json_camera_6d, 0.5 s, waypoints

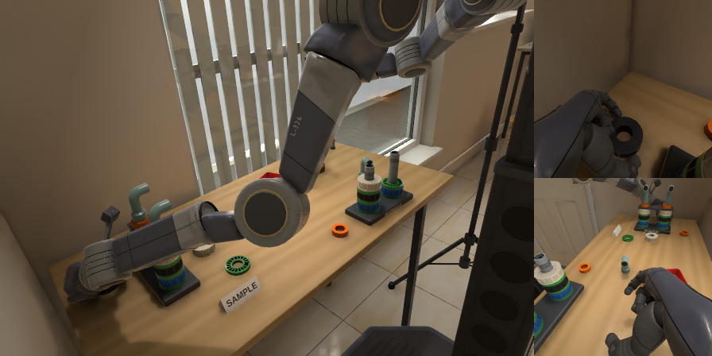R 169 -80 1026, 47 88 -5, -76 37 -54, 43, tips 15 7 119, 15 87 120, 6 43 74, -10 40 66, -22 39 59. L -362 226 762, 7 43 90, 100 -9 -4, 43, tips 16 -7 120, 15 -86 120, 6 -43 74, -10 -40 66, -22 -39 59. Base. Camera 534, -9 -88 -46
{"right": {"position": [0.169, -0.080, 1.026], "rotation": [0.460, -0.293, -0.838, -0.756, 0.366, -0.542], "gripper": 0.043, "thumb": [0.015, 0.007, 0.119], "index": [0.015, 0.087, 0.120], "middle": [0.006, 0.043, 0.074], "ring": [-0.010, 0.040, 0.066], "little": [-0.022, 0.039, 0.059]}, "left": {"position": [-0.362, 0.226, 0.762], "rotation": [-0.063, -0.900, 0.432, 0.996, -0.087, -0.035], "gripper": 0.043, "thumb": [0.016, -0.007, 0.120], "index": [0.015, -0.086, 0.120], "middle": [0.006, -0.043, 0.074], "ring": [-0.010, -0.040, 0.066], "little": [-0.022, -0.039, 0.059]}, "base": [0.000, 0.000, 0.000]}

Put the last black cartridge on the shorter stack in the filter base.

{"right": {"position": [0.169, -0.080, 1.025], "rotation": [0.459, -0.295, -0.838, -0.759, 0.360, -0.543], "gripper": 0.043, "thumb": [0.015, 0.007, 0.119], "index": [0.015, 0.087, 0.120], "middle": [0.006, 0.043, 0.074], "ring": [-0.010, 0.040, 0.066], "little": [-0.021, 0.039, 0.058]}, "left": {"position": [-0.363, 0.226, 0.762], "rotation": [-0.063, -0.900, 0.432, 0.996, -0.087, -0.036], "gripper": 0.016, "thumb": [0.016, -0.023, 0.112], "index": [0.017, -0.070, 0.111], "middle": [0.006, -0.043, 0.071], "ring": [-0.010, -0.040, 0.063], "little": [-0.021, -0.040, 0.057]}, "base": [0.000, 0.000, 0.000]}
